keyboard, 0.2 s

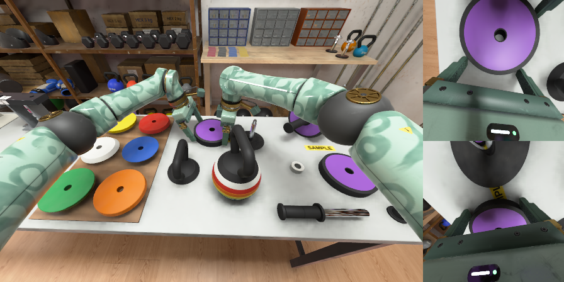R 62 394 447, -2 100 5, -21 5 -98, 108. L -62 395 470, 39 92 -2, -18 6 -98, 108. Base. Head 4 45. Camera 420, 0 71 71, 100 0 0

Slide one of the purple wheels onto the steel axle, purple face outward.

R> r4 x1 L> d1 r5 x1
